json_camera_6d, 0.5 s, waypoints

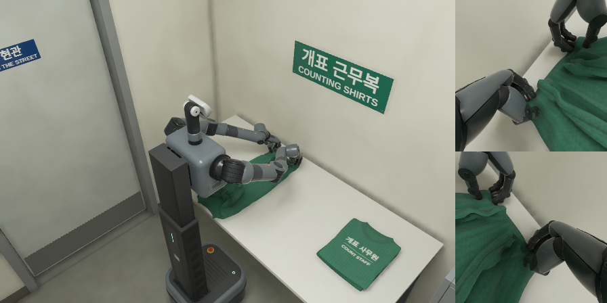R 419 81 2402, 0 78 63, 49 -55 68, 18, tips 18 32 122, 25 65 124, 6 67 123, -14 64 121. L 307 -5 2506, 1 76 65, -93 24 -27, 20, tips 17 -30 122, 25 -65 124, 6 -67 124, -14 -64 121. Base. Camera 1668, -4 -75 -65
{"right": {"position": [0.419, 0.081, 2.402], "rotation": [-0.873, -0.305, 0.382, 0.488, -0.550, 0.677], "gripper": 0.018, "thumb": [0.018, 0.032, 0.122], "index": [0.025, 0.065, 0.124], "middle": [0.006, 0.067, 0.123], "ring": [-0.014, 0.064, 0.121]}, "left": {"position": [0.307, -0.005, 2.506], "rotation": [0.365, 0.606, -0.707, -0.931, 0.244, -0.271], "gripper": 0.020, "thumb": [0.017, -0.030, 0.122], "index": [0.025, -0.065, 0.124], "middle": [0.006, -0.067, 0.124], "ring": [-0.014, -0.064, 0.121]}, "base": [0.000, 0.000, 0.000]}

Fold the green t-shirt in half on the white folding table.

{"right": {"position": [0.419, 0.084, 2.404], "rotation": [-0.872, -0.305, 0.382, 0.489, -0.545, 0.681], "gripper": 0.028, "thumb": [0.017, 0.025, 0.124], "index": [0.025, 0.069, 0.125], "middle": [0.006, 0.069, 0.125], "ring": [-0.015, 0.069, 0.121]}, "left": {"position": [0.307, -0.002, 2.509], "rotation": [0.365, 0.607, -0.706, -0.931, 0.240, -0.275], "gripper": 0.028, "thumb": [0.016, -0.025, 0.123], "index": [0.025, -0.069, 0.124], "middle": [0.006, -0.069, 0.124], "ring": [-0.015, -0.069, 0.121]}, "base": [0.000, 0.000, 0.000]}
